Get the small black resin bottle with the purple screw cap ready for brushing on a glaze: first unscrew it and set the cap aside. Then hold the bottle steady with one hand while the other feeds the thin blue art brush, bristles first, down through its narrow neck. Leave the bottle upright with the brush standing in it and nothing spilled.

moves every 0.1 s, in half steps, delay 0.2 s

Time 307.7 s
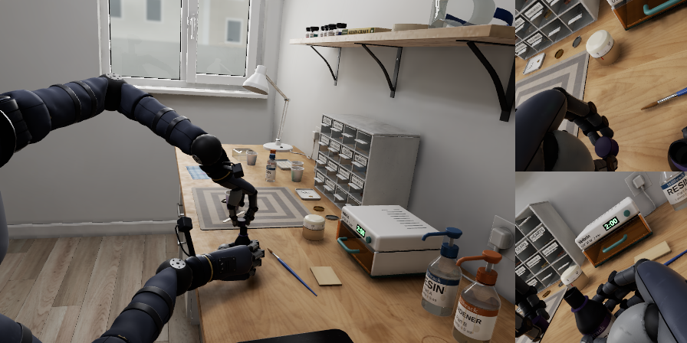C516 R502609465515522596598485488033t515521625i522569626m504569625r488565621l472564610e451605345 L499603488500600500420500440016t515469624i524438625m506438624r490457556l478459551e411527506

Rt498526493i498485496r500498500 L499550516501516498500t502485496m500506498
L498544508500508500500t502483495i499509498m500507498
L499530502i499509497m500507497
L502516501
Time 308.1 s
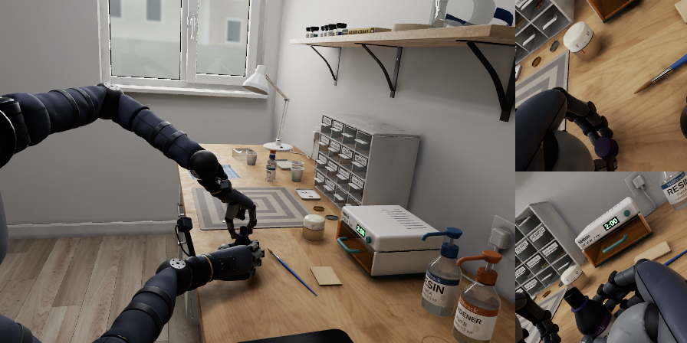C516 R502609465515522596598485488033t515521625i521570626m504569625r488565621l472564610e451605345 L499615493500600500411500454016t514469624i523438625m506438625r490457556l478459551e407533508

Lt502486495m499506497
L501502498t501489497i499506498m500504498
Lt500496499i500502500m500501500
L500500500t500501500i500499500m500499500
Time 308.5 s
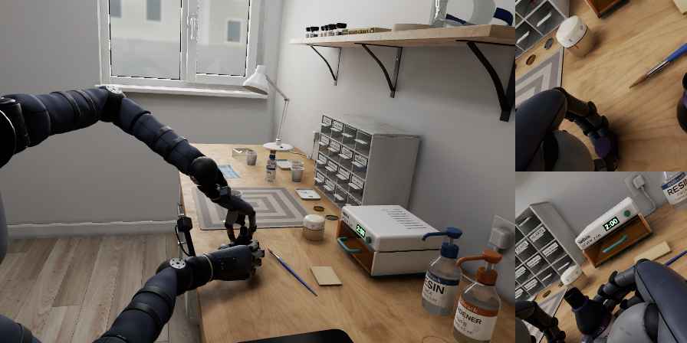C516 R502609465515522596598485488033t515521625i521570626m504569625r488565621l472564610e451605345 L499618494500600500411500455016t514469624i524438625m506439624r490457556l478459551e408535508

Lt500502500i500498500m500498500
Lt500503500i500497500m500497500
Lt500504500i500496500m500496500
Lt501506500i500495500m500494500r500502503l500500503
Lt501506500i500496500r500501503l500501503
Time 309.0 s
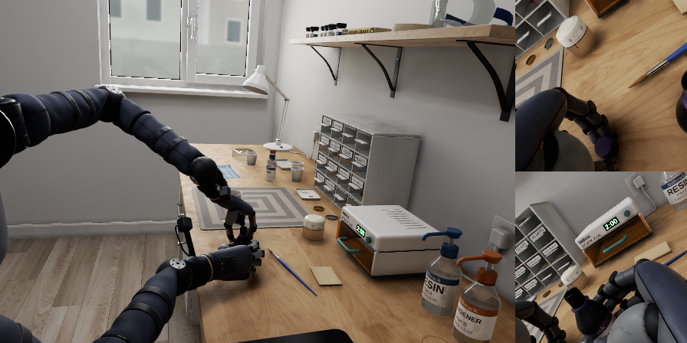C516 R502609465515522596598485488033t515521625i521570626m504569625r488565621l472564610e451605345 L499618494500600500411500455021t514472624i524436625m506436625r490457556l478459551e408535508

Li500497500r500502506l501502506
Lt500501500r500500504
Lt500499500r500500504l500500503
L500494500r500500502l500500502
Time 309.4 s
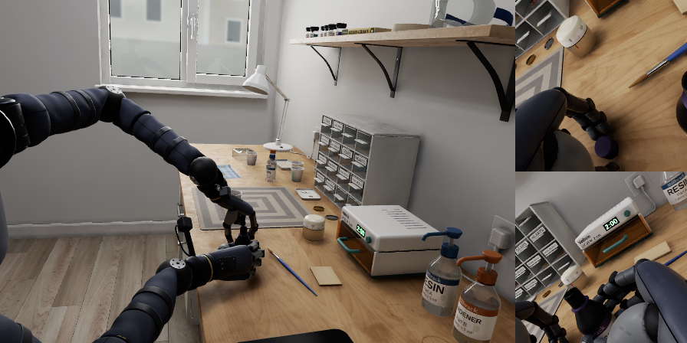C516 R502609465515522596598485488033t515521625i521570626m504569625r488565621l472564610e451605345 L499618494500600500411500454033t515478624i524431625m506430625r490459560l478460555e408535508

L500488500r500500502
L500480500
L500474500r500501501l501500501
L502470501r500501501
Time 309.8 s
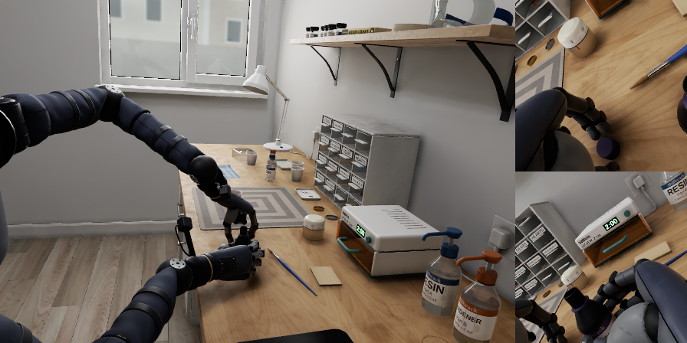C516 R502609465515522596598485488033t515521625i521570626m504569625r488565621l472564610e451605345 L499617494500600500411500455032t515477624i524430625m506430625r490459564l478461558e408535508

L502472501
L500484500r500500501
hold
hold
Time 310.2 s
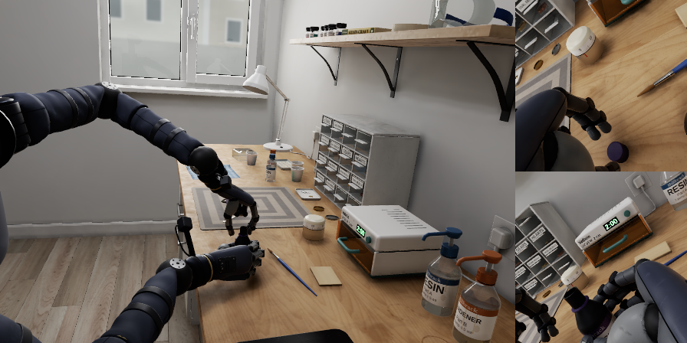C516 R502609465515522596598485488033t515521625i521570626m504569625r488565621l472564610e451605345 L499611494500600500411500454032t515477624i524430625m506430625r490460565l479461559e406533508

hold
Lt500501501i499498501
Lt500508502i498489503m499508496
Lt500520502i496477502m499523477
Lt500529499i494473499m499524462
Lt500526497i494478496m503513463
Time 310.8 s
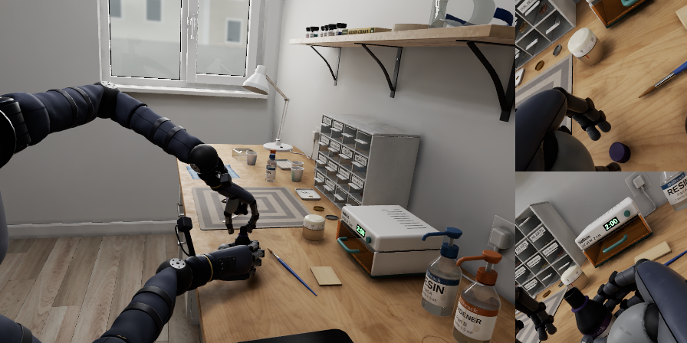C516 R502609465515522596598485488033t515521625i521570626m504569625r488565621l472564610e451605345 L499610494500600500411500454036t515480625i523425627m506432624r490460566l479461559e406533508

Li495488496m501504478
Lm500502491
Lm500501494
Li500499500
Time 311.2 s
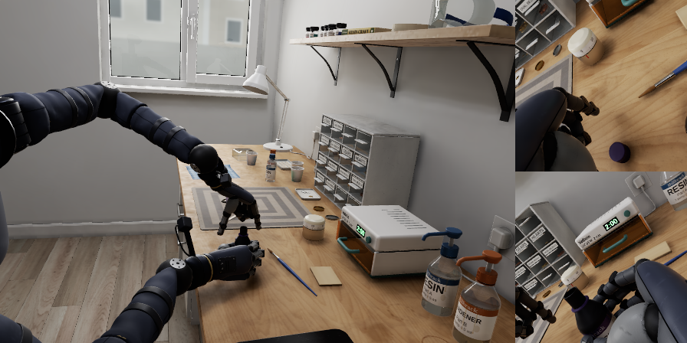C516 R502609465515522596598485488033t515521625i521570626m504569625r488565621l472564610e451605345 L499610494500600500411500454069t515510624i516396624m506456581r490460566l479461559e406533508

Rt497526493i500485497r501497499 Lt500494502i500505502
L507498498t500484502i500517500
L515494498501500498500t500484499i500511501
Rt497524493i499486496r500498499 L528490496t500490497i500510495
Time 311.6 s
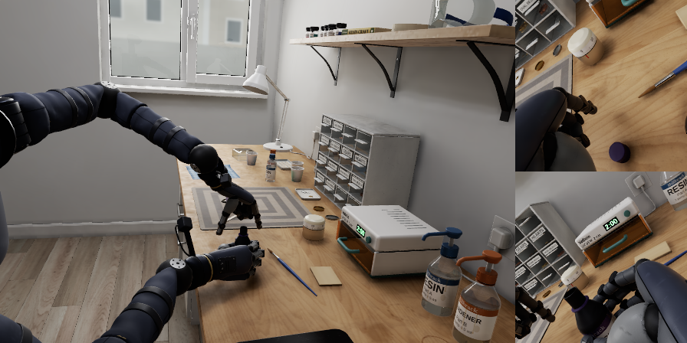C516 R502609465515522596598485488033t515521625i521570626m504569625r488565621l472564610e451605345 L499610494500600500411500454070t515511623i515395624m506457575r490460566l479461559e406533508

Rt497523494i499488497 L543484494501500496500t500493492i501513483e535488487
Rt497522495 L555478491504500495500t501490485i501513483e542486483
Ri499487497r500499500 L562476489504500495500t501490486i501508489e550490479
L559480482t500496491e550492477
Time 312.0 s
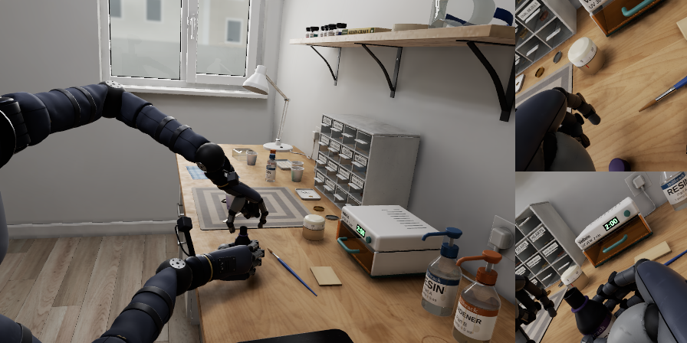C516 R502609465515522596598485488033t515521625i522570626m504569625r488565621l472564610e451605345 L505608493502600501411502455042t515493621i515417619m506457575r490460566l479461559e411531507

Rm500495499 L555484475501500496500t499499499e551496475
Rt497521495i499488497r500498500 L551490463t500495500i501506499m500500498r500500499l500500499e550496473
Rt497520495i499489497 L548494451t500498500i500501500m500500499r500501500l500501500
Rt497519495 L543498446t501495498i501504499m500500499r500500499l500500499
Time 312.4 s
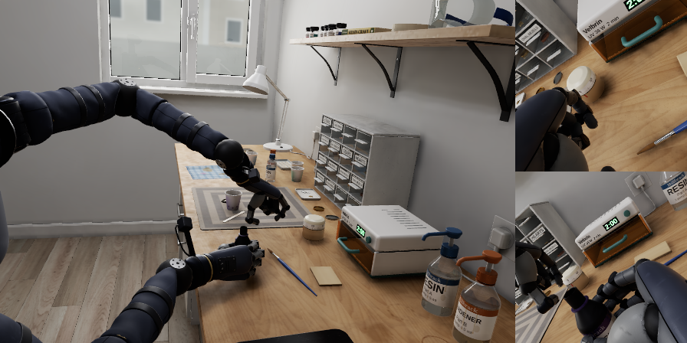C516 R502609465515522596598485488033t515521625i521570626m504569625r488565621l472564610e451605345 L518603489504600502411505455029t516485608i516424608m506457575r490460566l479461559e421530502

Ri499488497 L537502444t500500498i499497500m500500501r500500501l500500501
Rt497520495m501494498r501497499 L527508443
Rt497522494i499486497 L521510442e536498471
Rt497523494m500493498 L511516443t500501500
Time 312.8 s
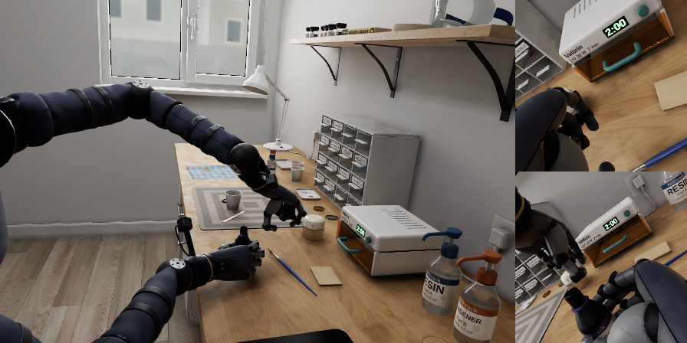C516 R502609465515522596598485488033t515521625i521570626m504569626r488565622l472564610e451605345 L527603477505600502411506455023t516480607i517428607m506457573r490460565l479461559e432530495

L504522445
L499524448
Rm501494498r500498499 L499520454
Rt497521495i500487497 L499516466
